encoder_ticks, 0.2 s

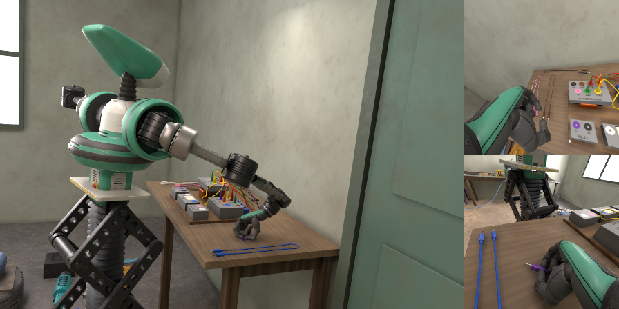R joints 67 39 -90 56 113 -99 -96, 391 -281 -4, -42 -25 -87, -51 86 0, 0, tips 18 36 105, 19 56 107, 6 44 71, -10 40 63, -21 40 56. L joints 53 105 -46 126 86 -50 51, 429 355 273, 7 -29 -95, -97 -25 0, 10, tips 17 -29 106, 18 -65 108, 7 -43 74, -10 -40 66, -21 -39 60. Torso joints 308. Base. Camera -547 -1259 545, 64 75 -16, 76 -64 9
2815,2493,1024,2683,3334,917,952,0,18,36,105,19,56,107,6,44,71,-10,40,63,-21,40,56,2647,3246,1528,3481,3028,1484,2624,10,17,-29,106,18,-65,108,7,-43,74,-10,-40,66,-21,-39,60,308,0,0,2048

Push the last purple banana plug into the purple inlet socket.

2814,2492,1023,2682,3334,917,951,0,21,58,91,24,35,92,6,44,69,-10,40,61,-20,40,55,2647,3245,1529,3480,3029,1483,2624,10,17,-29,107,17,-65,108,6,-43,74,-10,-40,66,-21,-39,59,308,0,0,2048
